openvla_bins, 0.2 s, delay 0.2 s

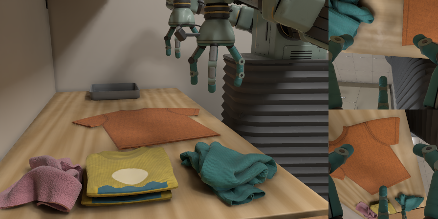R 61 -200 1082, 1 97 24, 72 17 -68, 109, tips 0 -62 147, 54 31 147, -54 31 147. L 124 -67 756, 1 97 24, -72 -16 68, 109, tips 0 62 147, 54 -31 147, -54 -31 147. Base. Camera 289, 0 -97 -24

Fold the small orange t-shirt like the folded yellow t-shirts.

132 130 132 128 115 125 129 128 141 127 111 118 127 145 118 127 129 127 139 128 115 126 165 128 128 128 126 129 128 130 129 128 128 128 128
